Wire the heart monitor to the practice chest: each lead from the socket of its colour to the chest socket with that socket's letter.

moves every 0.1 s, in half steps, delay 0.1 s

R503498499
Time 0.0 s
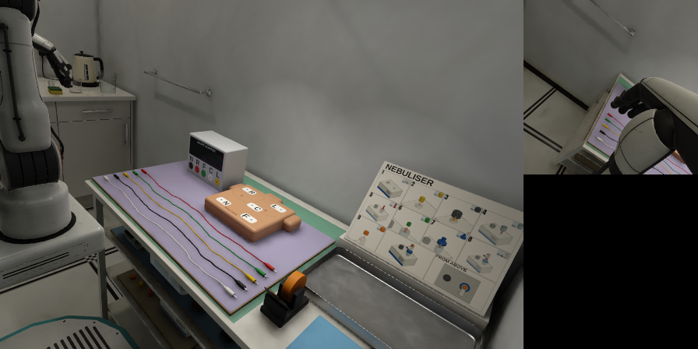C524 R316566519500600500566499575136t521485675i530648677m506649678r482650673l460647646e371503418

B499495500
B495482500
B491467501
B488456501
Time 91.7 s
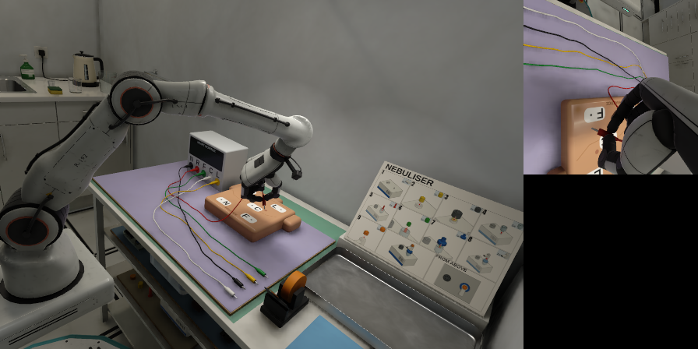C524 R520625474533585541406533507000t525552655i526578657m509563592r486560582l469558575e435543414

R482494560532522496500
R480494559532524496500
R479494561532524496500
R482494560530522495500
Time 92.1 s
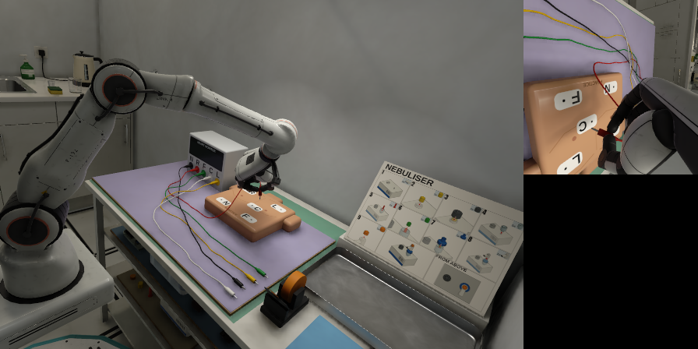C524 R517623488543573552410531531000t525552655i526578657m509563592r486560582l469558575e428538412

R482496560530522495500
R481496561533522494500
R480496559531522493500
R480496559530522495500
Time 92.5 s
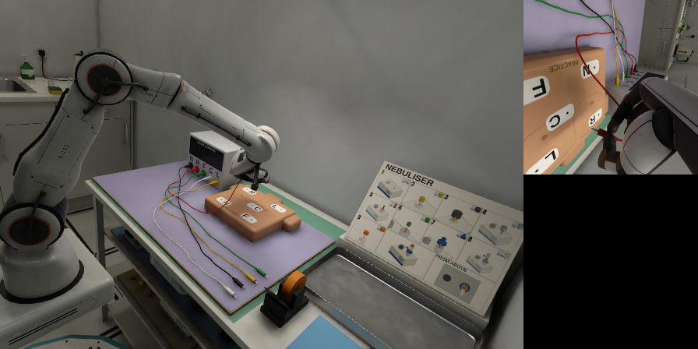C524 R515621503555559559418524552000t525552655i526578657m509563592r486560582l469558575e420534411

R480496559530522495500
R482496560530524495500
R480496559530524495500
R481498557528522494500
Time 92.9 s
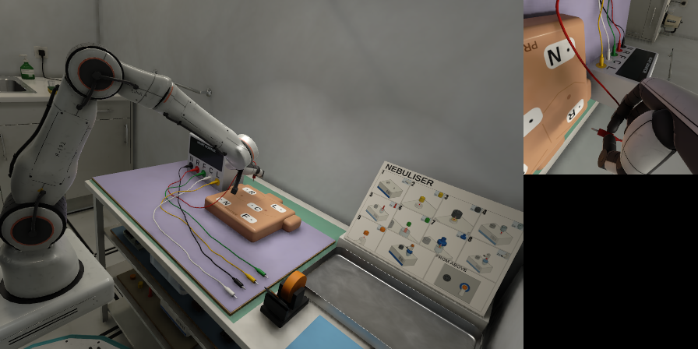C524 R512619516567545559430513570000t525552655i526578657m509563592r486560582l469558575e415533412

R484500550526518495500
R486500540521514496500
R489500528515510495500
R491502516508506497500
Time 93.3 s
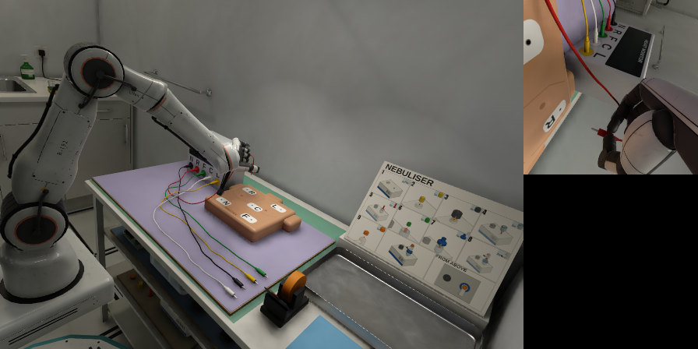C524 R510618527576533556440501580000t525552655i526578657m509563592r486560582l469558575e413533415

Rt500504498
Rt500503499i500497499m500499501r500500501l501500501
Rm500499503r500500502l501499502
Rr500499502
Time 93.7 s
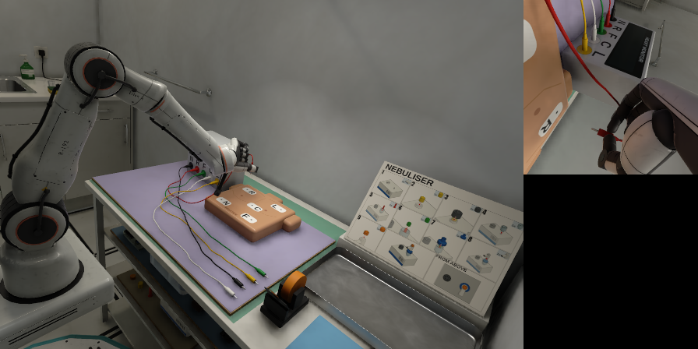C524 R509618528577531556442500581000t525552655i526578657m509563592r486560583l469558575e413533416

R498498499m500500503r500499502l501499502
R498500499t500504498i501496498
R499510497t500506497i501494497m500500501r499500500
R497526497502500501500t501508496i502492496m500501498r499501497l500501498
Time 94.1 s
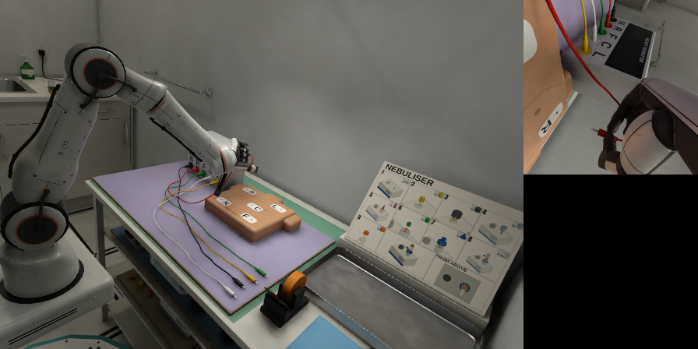C524 R509618528577531556441500581000t524552655i526578657m509562595r486559585l470557577e413533416

R497540497m500501496r500501496l500501497
R497548497503500499500m500500496l500501497
R497546497t501508496i501492496m500501496r500501497l500501497
R499540497
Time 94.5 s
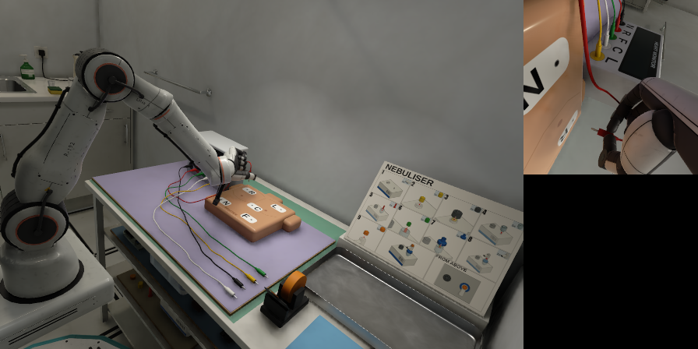C524 R509628528577530556441499581000t525552655i527578657m509563591r486560582l469558574e417535419

R499530497t501509496i501491495r499502498
R499524497t501511495i501490494
R498516499t501512494i502488493
R498512499t501508496i502492496m500500499l500501499
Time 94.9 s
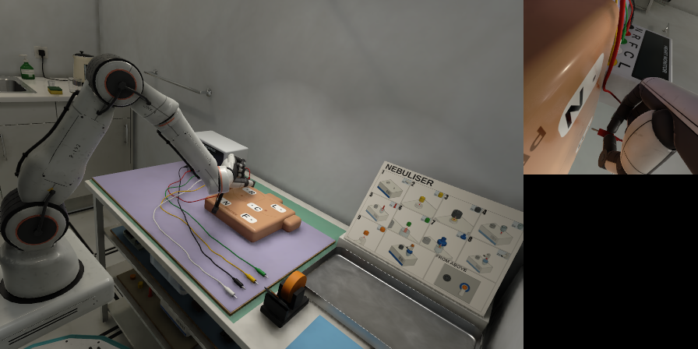C524 R509634528577530556441499581000t524552655i526578657m509564589r485561580l469559572e421537422

R500506500r500500499
R499504502l501500500
R498502499
R498502495
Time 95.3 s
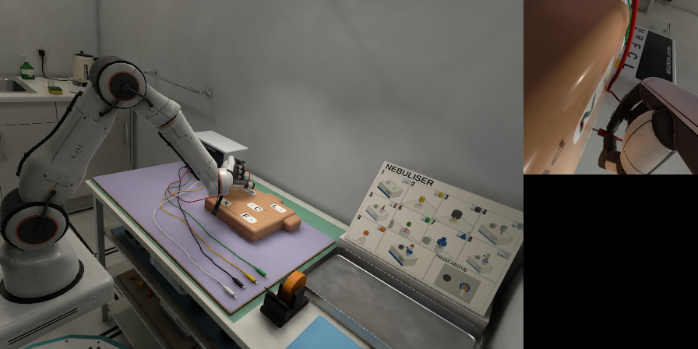C524 R509636528577530556441499581000t524552655i527578657m509564589r485561579l468560572e422538423

R497502492
R496504494t501510496i501490495
R499504497t501511495i501489494
R500504500t502513494i502487493
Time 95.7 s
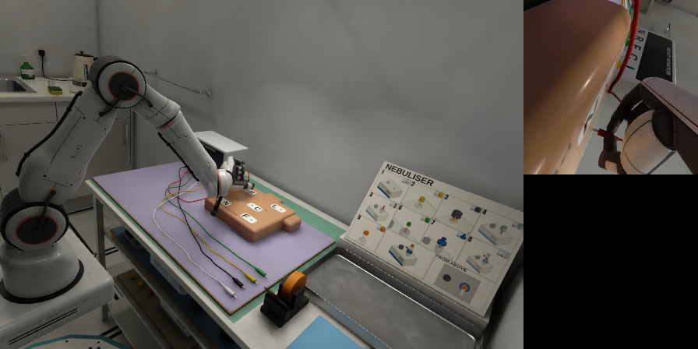C524 R508637528577530556441499581000t524553655i526578657m509564589r485561579l469559572e422538423

Rt503515493i503486492
R500502500t503516492i503484491
R500502500t503517492i503484490
hold
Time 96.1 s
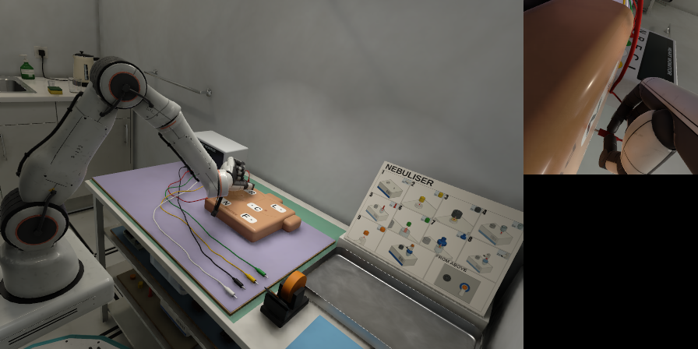C524 R509637528577530556441499581000t524553655i526578657m509564589r485561579l469559572e422539423

Rt503520490i504481488m500500501
Rt503523486i503477484
R499500497t503524486i503476483
R498502499t504522487i504478485
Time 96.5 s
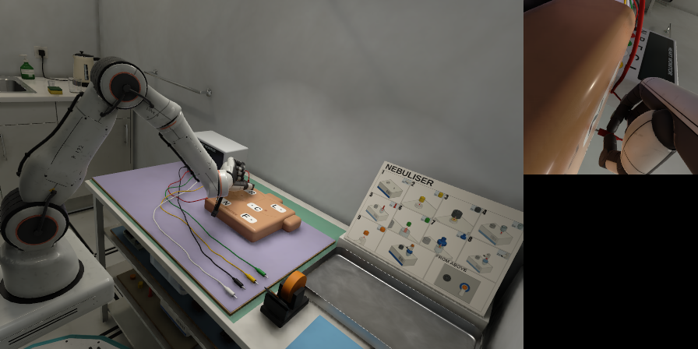C524 R509637528577530556441499581000t524553655i527578658m509564589r485561579l469559572e423539423

R498504499m500500499
R498506499t503517491i503482489
R498508499t503520489i504480487
R498510499t504522487i505478485
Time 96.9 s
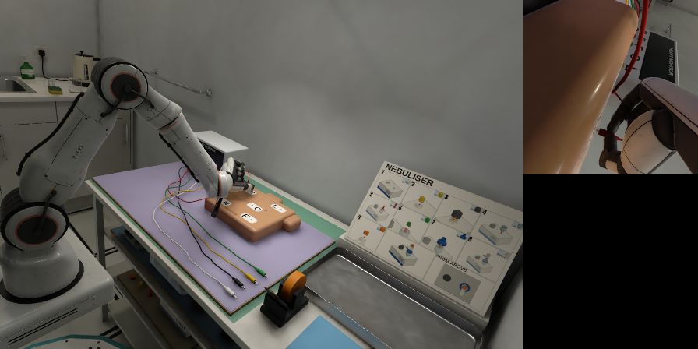C524 R509638528577530556441499581000t524553655i526578658m509564589r485561579l469559572e423539423

R498512499t505524486i506476483
R498516499
R498516499
R498514499
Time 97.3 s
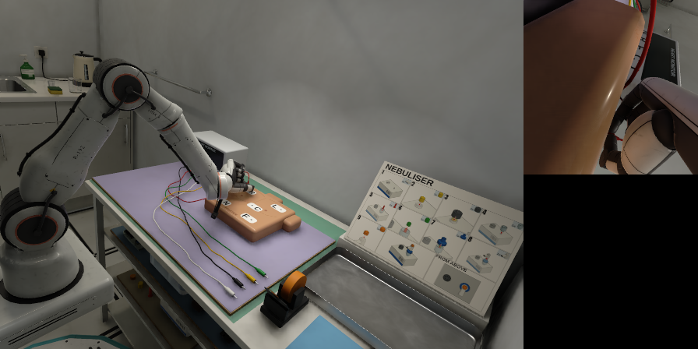C524 R509639528577530556441499581000t523553655i526578658m509564588r485561579l469559572e424539424

R498516499
hold
R498516499
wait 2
R498518499
hold
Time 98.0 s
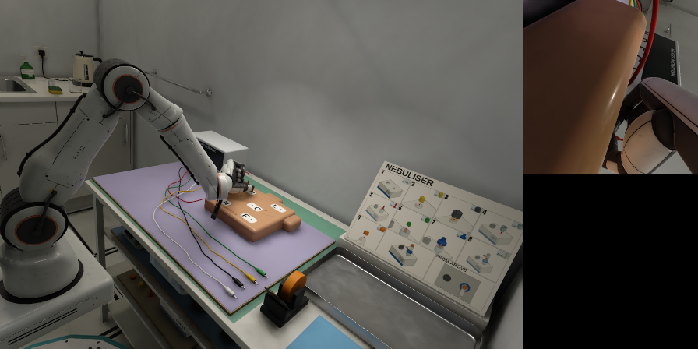C524 R509639528577530556441499581000t523554655i526578658m509564588r485561579l469559572e424540424

hold
R499520497
hold
hold
hold
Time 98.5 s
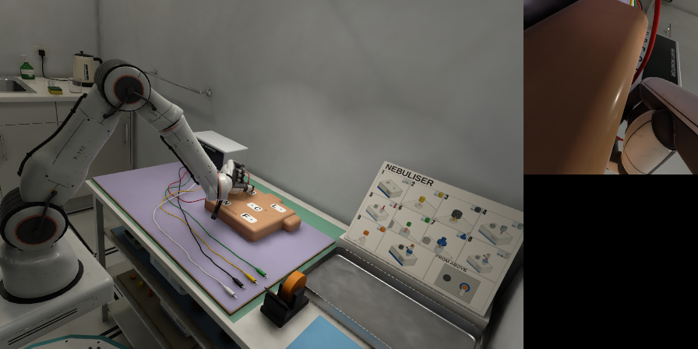C524 R509640528577529556441499581000t522554654i526578658m509564588r485561579l469559572e424540424

R496514498t503513494i503487493
R496508498t501500500i500499500l500500501
R498506499t500499500i500501500l500500501
R499500497t501498500i499502500l501500500
Rt500498500i499503500l501500500
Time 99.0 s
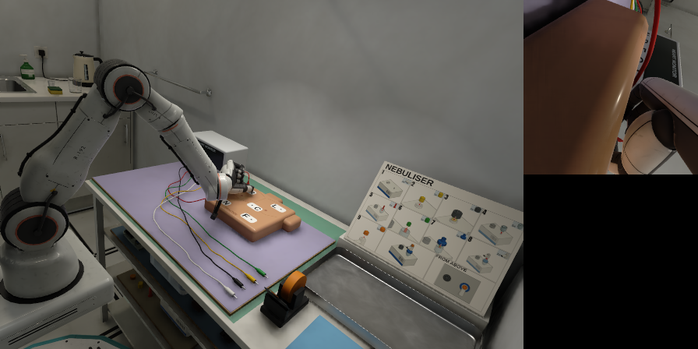C524 R508640528577531556441499581000t522552655i526579658m509564588r485561579l468559572e424540424

Rt500497500i499503500
Rt501494500i499508499m500498506r500498505l501497503
Rt502496500m500497510l501498504
Rt502497500i500504499m500497511r500497510l501498508
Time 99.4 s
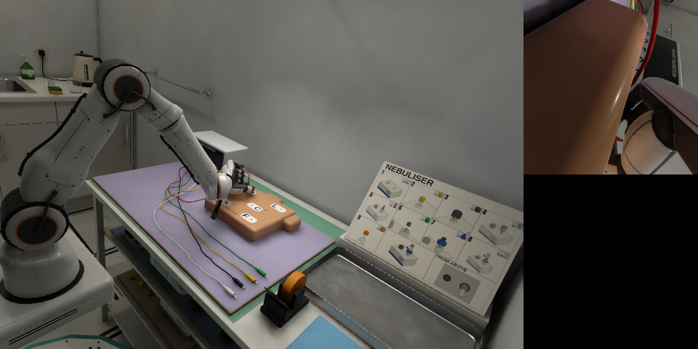C524 R509640528577530556441499581005t522548655i525585657m509563592r486560582l469557574e424540424

Rm500500509r500499506
R490494492m499501507r500500505l501499503
R482488486m500500503r500500503l501500502
R477476482m500500503r500500503l500500502
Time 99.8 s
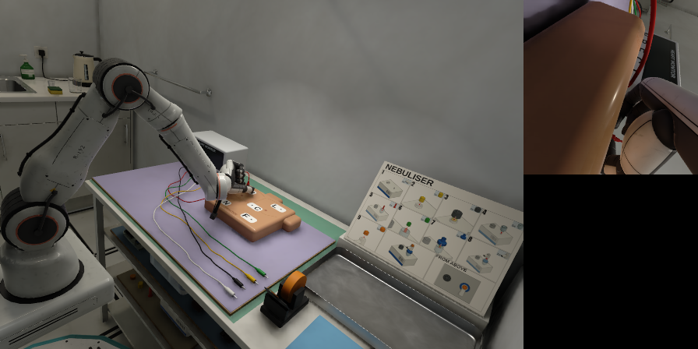C524 R507640527577530556441499581007t524546655i525588657m509561604r486558590l469556580e423539424

R480464485r500500503l500500502
R487454490r500499502l500500502
R492450494r500499502l501500502
R495458496
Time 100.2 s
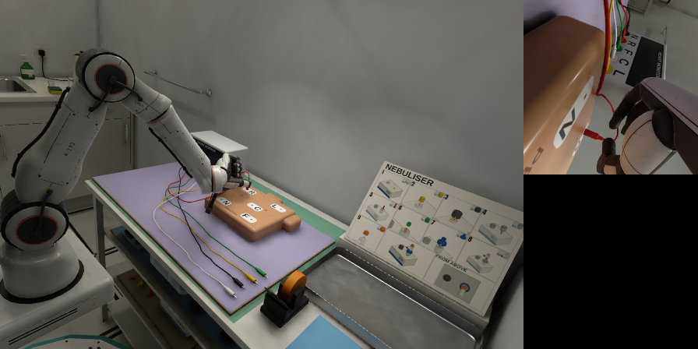C524 R504631524577530556441499581007t524546655i525588657m509561605r486558593l469556583e417535419

R497470497l501499501
R499484497
hold
hold
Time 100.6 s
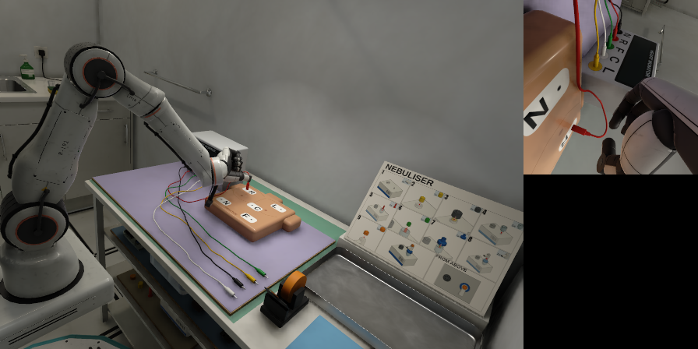C524 R503626524577530556441499581007t524546655i525588657m509561605r486557594l470555584e413533416

hold
R502486490
R504476480498498499500
R507480466491492501500
R510492454481484503500
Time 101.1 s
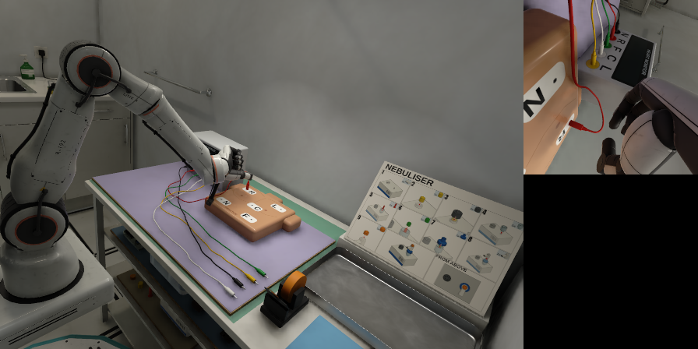C524 R504623521576531557440501580007t524546655i525588657m509561605r486557594l470555584e412532414

R516498446475480503500
R517504444472478504500
R515508443470476505500
R515510443470476505500
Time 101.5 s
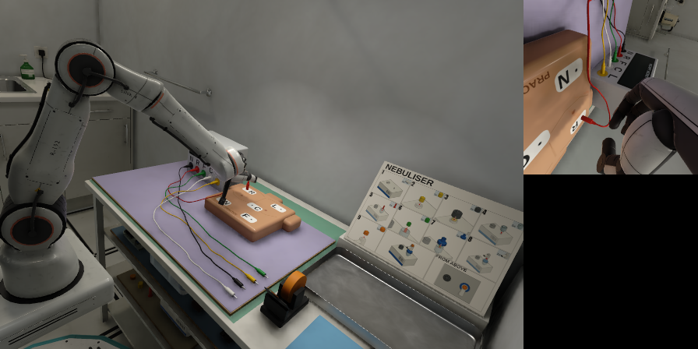C524 R506624510566543561428513569007t524546655i525588657m509561605r486557594l470555584e412531410

R515510443470478505500
R516512446468478504500
R513510447468478504500
R514512445467478506500
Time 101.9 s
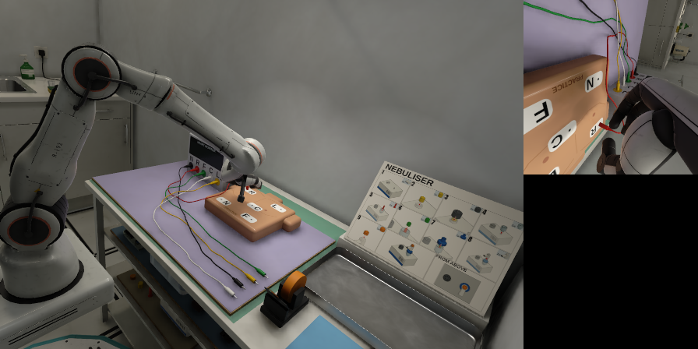C524 R509627498554558561417525550007t524546655i525588657m509561605r486557594l470555584e416532409

R513512447470478505500
R516514446470478505500
R513514447468476504500
R513514447468476504500
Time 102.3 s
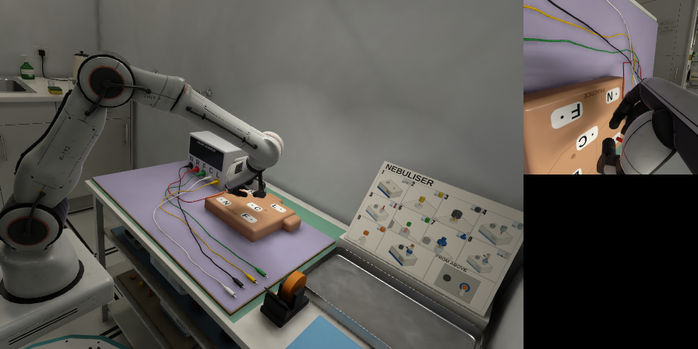C524 R511631486542572554410531529007t524546655i525588657m509561605r486557594l470555584e422535410

R512512449468478504500
R512512449468478504500
R512514449468478504500
R513514447468478504500
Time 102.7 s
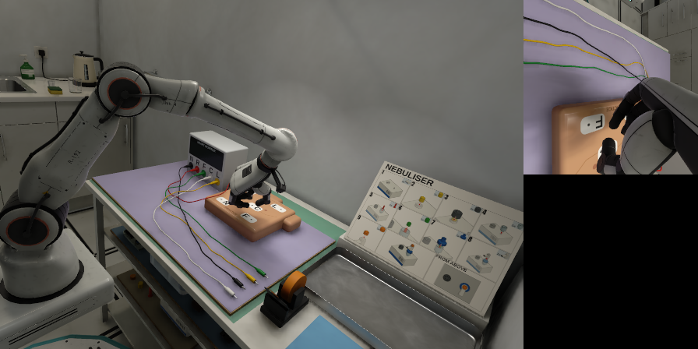C524 R513634474532584543406533505007t524546655i525588657m509561605r486557594l470555584e430539413

R511514448470476505500
R511514448470476505500
R511516448468476504500
R511514448469478502500
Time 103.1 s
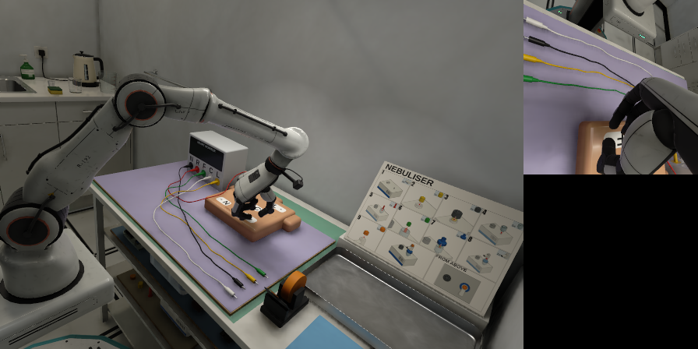C524 R516637461523593529406529482007t524546655i525588657m509561605r486557594l470555584e437545416

R511514448469478502500
R511514448468476504500
R512516449468476504500
R511516448468476504500
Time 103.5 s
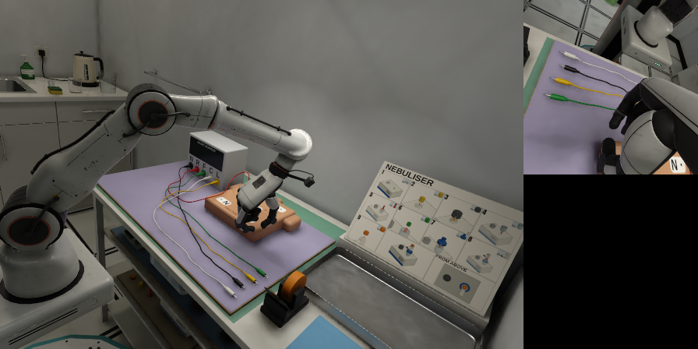C524 R518641449517598511410520460007t524546655i525588657m509561605r486557594l470555584e441550419

R509516447468476504500
R511516448467476501500
R511520448467476501500
R510520450469478502500
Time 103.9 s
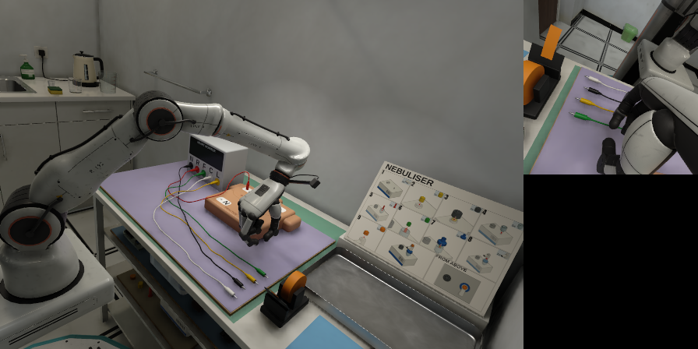C524 R521644436515599491419507442007t524546655i525588657m509561605r486557594l470555584e444554423

R508520456472480504500
R505518461475482503500
R503516473480486501500
R501514483487490501500
